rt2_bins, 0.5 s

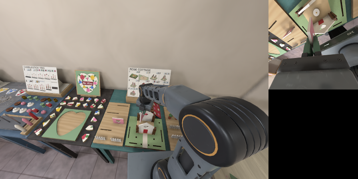R 385 85 255, 0 1 -100, -51 -86 -1, 6. Base. Camera 24 163 766, 75 -3 -66, -4 -100 0

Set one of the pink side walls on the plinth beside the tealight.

0 128 60 105 128 127 197 255 128 128 128
